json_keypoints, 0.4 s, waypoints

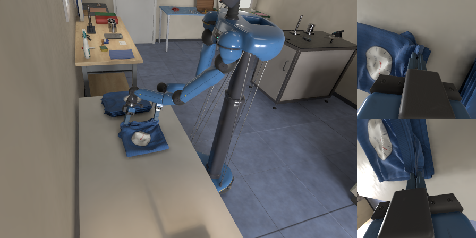R 426 22 67, 16 44 -88, 15 -89 -42, 7. L 633 78 66, 25 35 -90, 40 -89 -24, 5. Base. Camera 464 1333 1061, -12 -79 -60, -99 8 10
{"right": {"points": [407.4, -31.7, 172.9, 424.5, 33.5, 72.8, 428.3, 9.8, 61.5]}, "left": {"points": [602.7, 35.2, 174.5, 637.9, 66.7, 63.5, 628.1, 88.5, 69.3]}, "base": [0.0, 0.0, 0.000]}

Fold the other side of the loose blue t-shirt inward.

{"right": {"points": [413.2, -43.2, 153.9, 425.4, 27.8, 57.0, 428.5, 5.0, 44.3]}, "left": {"points": [605.9, 21.2, 155.1, 637.7, 64.1, 47.2, 629.4, 81.2, 53.4]}, "base": [0.0, 0.1, 0.000]}
